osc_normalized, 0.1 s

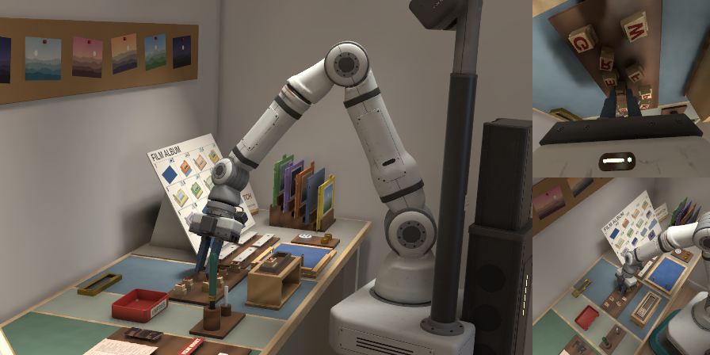R 447 262 37, 0 43 -90, -100 0 0, 17. Camera -505 1648 581, 49 -85 -19, -86 -51 4

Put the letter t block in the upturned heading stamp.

[-0.006, -0.001, 0.055, 0.000, 0.001, -0.014, 0.86]
